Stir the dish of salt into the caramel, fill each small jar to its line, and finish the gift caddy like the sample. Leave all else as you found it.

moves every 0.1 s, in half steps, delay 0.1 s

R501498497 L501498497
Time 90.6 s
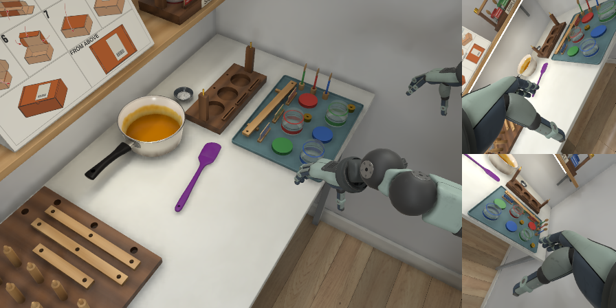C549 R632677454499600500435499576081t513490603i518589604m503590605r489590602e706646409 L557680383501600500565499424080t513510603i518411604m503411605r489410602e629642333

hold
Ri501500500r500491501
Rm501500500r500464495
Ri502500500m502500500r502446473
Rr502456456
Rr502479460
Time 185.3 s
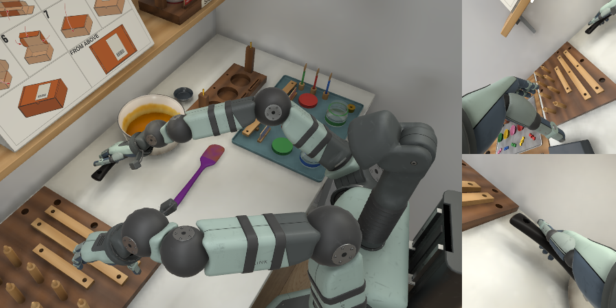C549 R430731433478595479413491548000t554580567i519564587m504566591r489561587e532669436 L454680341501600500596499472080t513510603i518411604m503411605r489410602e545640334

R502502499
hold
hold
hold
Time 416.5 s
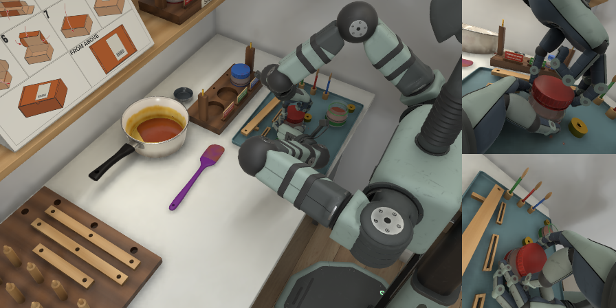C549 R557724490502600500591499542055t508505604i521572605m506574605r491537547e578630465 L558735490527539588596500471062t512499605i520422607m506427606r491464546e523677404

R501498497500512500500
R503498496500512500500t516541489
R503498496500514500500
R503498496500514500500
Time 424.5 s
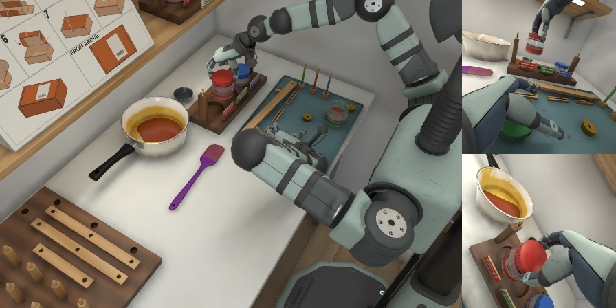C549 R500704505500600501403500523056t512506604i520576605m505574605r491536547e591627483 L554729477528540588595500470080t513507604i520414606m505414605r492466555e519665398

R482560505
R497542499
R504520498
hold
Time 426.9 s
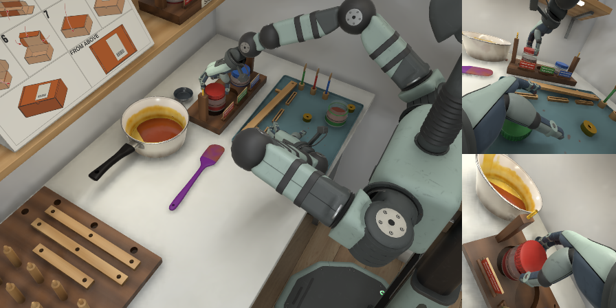C549 R496717506499600501402499521056t512506604i520576605m505574605r491536547e584637485 L554729477528540588595500470080t513507604i520414606m505414605r492466555e519665398

hold
hold
hold
hold
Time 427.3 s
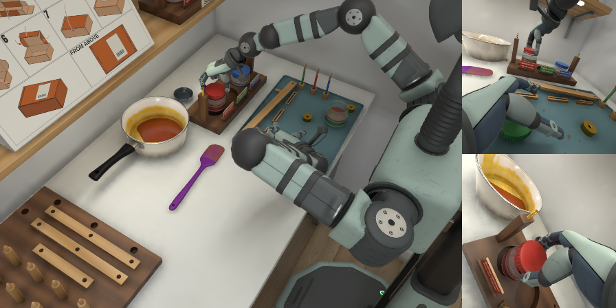C549 R496717506499600501402499521056t512506604i520576605m505574605r491536547e584637485 L554729477528540588595500470080t513507604i520414606m505414605r492466555e519665398

hold
Rt504530494m500486498
hold
hold
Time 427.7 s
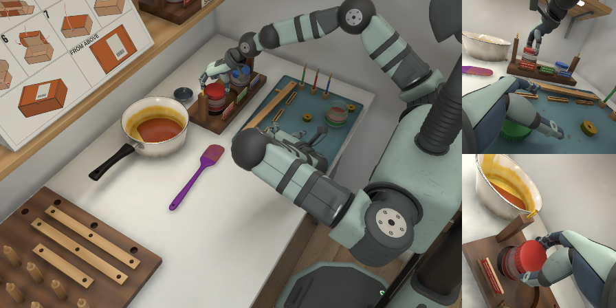C549 R496717506499600501402499521056t513506604i520576605m505574605r491536547e584637485 L554729477528540588595500470080t513507604i520414606m505414605r492466555e519665398

hold
hold
hold
hold
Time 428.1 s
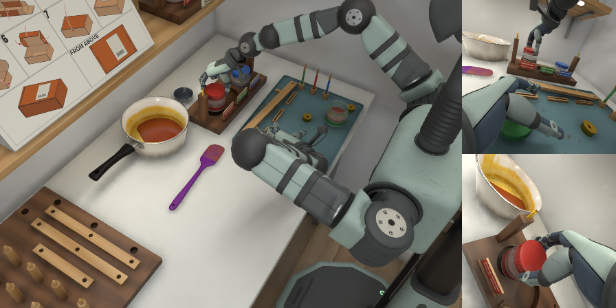C549 R496717506499600501402499521056t514506604i520576605m505574605r491536547e584637485 L554729477528540588595500470080t513507604i520414606m505414605r492466555e519665398

hold
Rt501530494
hold
hold
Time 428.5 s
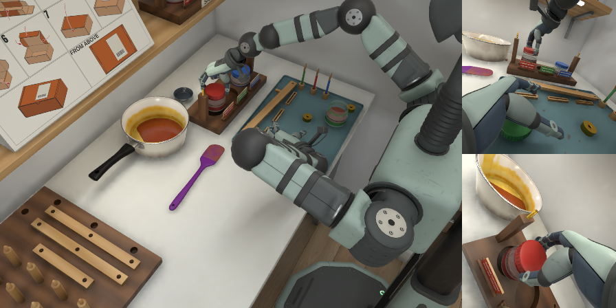C549 R496717506499600501402499521056t514506604i520576605m505574605r491536547e584637485 L554729477528540588595500470080t513507604i520414606m505414605r492466555e519665398

hold
hold
hold
hold
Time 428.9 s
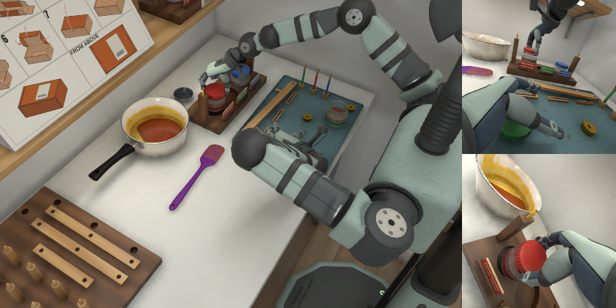C549 R496717506499600501402499521056t513506604i520576605m505574605r491536547e584637485 L554729477528540588595500470080t513507604i520414606m505414605r492466555e519665398

hold
hold
hold
hold
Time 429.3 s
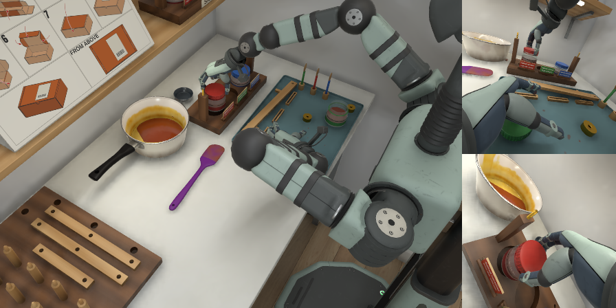C549 R496717506499600501402499521056t513506604i520576605m505574605r491536547e584637485 L554729477528540588595500470080t513507604i520414606m505414605r492466555e519665398

hold
hold
hold
hold
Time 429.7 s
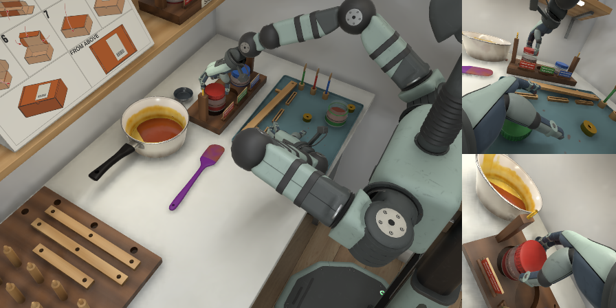C549 R496717506499600501402499521056t513506604i520576605m505574605r491536547e584637485 L554729477528540588595500470080t513507604i520414606m505414605r492466555e519665398

hold
Rt501530494
R501496497
R499498494
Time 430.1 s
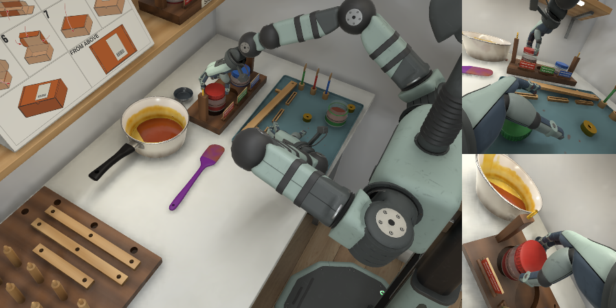C549 R496717506499600501402499521056t513506604i520576605m505574605r491536547e584637485 L554729477528540588595500470080t513507604i520414606m505414605r492466555e519665398

R498498492500498500500
R497498490
R497500490501498502500
R498506492
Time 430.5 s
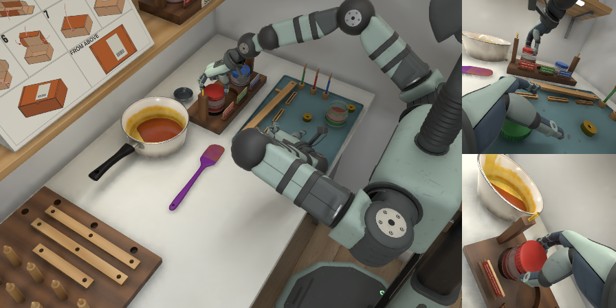C549 R495717505499600501402499520056t512506604i520576605m505574605r491536547e583637485 L554729477528540588595500470080t513507604i520414606m505414605r492466555e519665398

R500508496
R502508499
R504508498
R504508498
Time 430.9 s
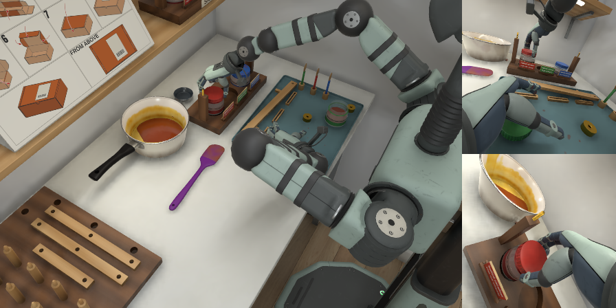C549 R495719504499600502402498520056t512506604i520576605m505574605r491536547e582639485 L554729477528540588595500470080t513507604i520414606m505414605r492466555e519665398

R503508496
R501506497
R501506497
R502506499
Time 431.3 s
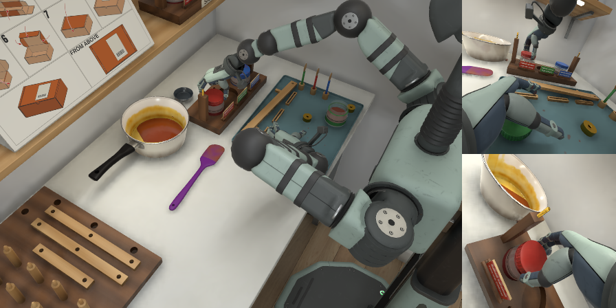C549 R495722504499600501402498520056t512506604i520576605m505574605r491536547e582640485 L554729477528540588595500470080t513507604i520414606m505414605r492466555e519665398

R504506498
R504506498
hold
R501500497
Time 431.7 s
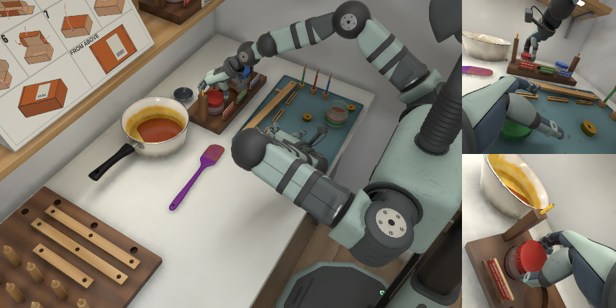C549 R495723505498600502402498520056t512506604i520576605m505574605r491536547e581641486 L554729477528540588595500470080t513507604i520414606m505414605r492466555e519665398

hold
R503500496
hold
hold
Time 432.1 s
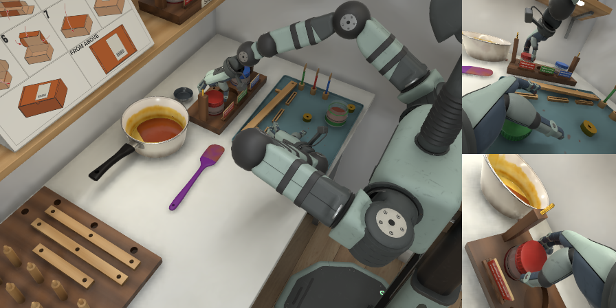C549 R495723504499600502402498520056t511506604i520576605m505574605r491536547e581641486 L554729477528540588595500470080t513507604i520414606m505414605r492466555e519665398

hold
hold
hold
Rt504530494
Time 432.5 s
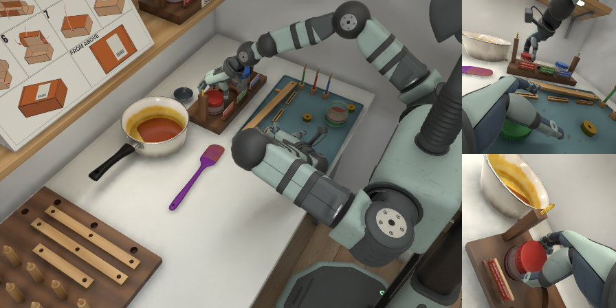C549 R495723504499600502402498520056t511507604i520576605m505574605r491536547e581641486 L554729477528540588595500470080t513507604i520414606m505414605r492466555e519665398

R501496497
hold
hold
hold
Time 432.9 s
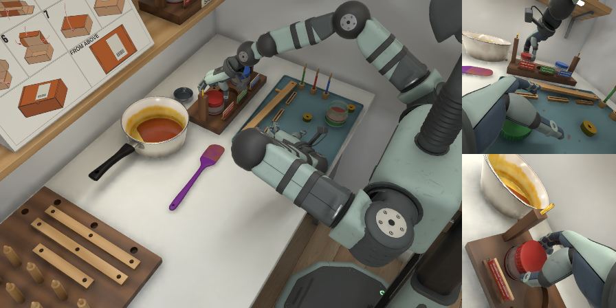C549 R495723505499600501402499520056t512506604i520576605m505574605r491536547e581641486 L554729477528540588595500470080t513507604i520414606m505414605r492466555e519665398

hold
R501500497t502517498i499491500m500492499
Rt500502500i500499500m500499500
R503500496t500499500i500501500m500501500
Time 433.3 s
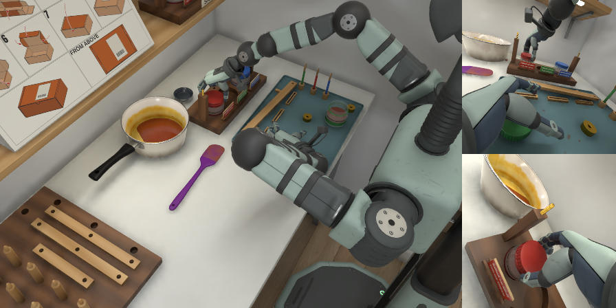C549 R495723505499600501402498520056t512506604i520576605m505574605r491536547e581641486 L554729477528540588595500470080t513507604i520414606m505414605r492466555e519665398

hold
Ri500501500m500501500
Rt501500500i500501500m500501500
Rt501496500i500504500m500504500
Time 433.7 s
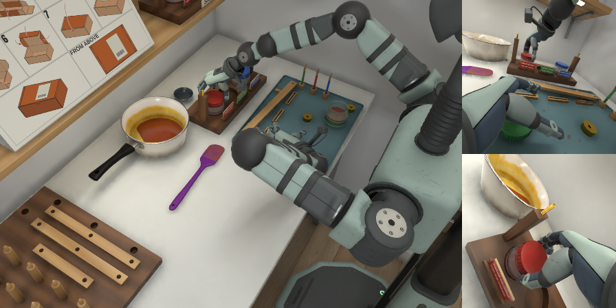C549 R495724504499600501402498520061t512504604i520578605m505577605r491536547e581641486 L554729477528540588595500470080t513507604i520414606m505414605r492466555e519665398

Rt501490500i500508500m500508500r500499504
Rt500490500m501510500r500498505
Rt500494500m501506500r501498506
Rt500499500i499500500m500501500r500499505
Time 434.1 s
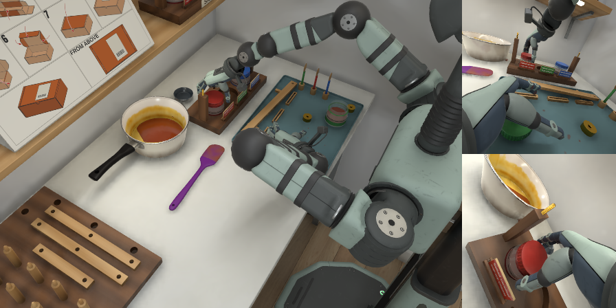C549 R495724504499600501402498520078t512495604i521586605m505585605r491534551e581641486 L554729477528540588595500470080t513507604i520414606m505414605r492466555e519665398

Ri499498500m500498500r500500503
Rt500501500m500497500
Ri500498500
Rr500500501
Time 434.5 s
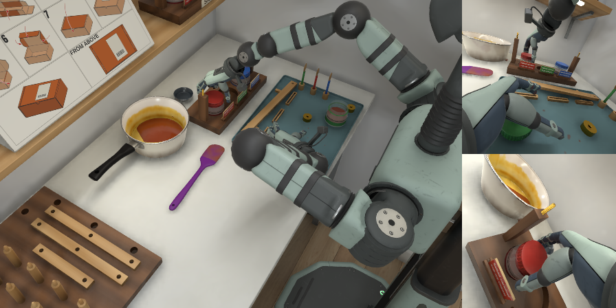C549 R495724504499600501402498520076t512495604i520584605m505584605r491534555e581641486 L554729477528540588595500470080t513507604i520414606m505414605r492466555e519665398

hold
hold
hold
hold
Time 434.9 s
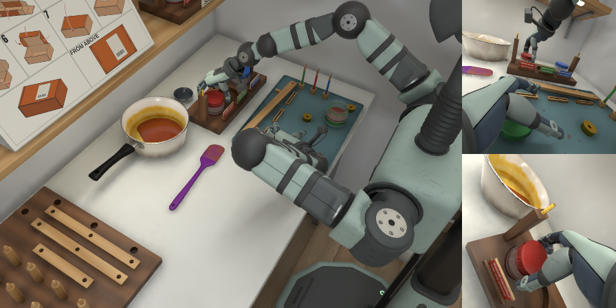C549 R495724504499600501402498520075t512495604i520583605m505583605r491534556e581641486 L554729477528540588595500470080t513507604i520414606m505414605r492466555e519665398

R502498499
hold
hold
hold
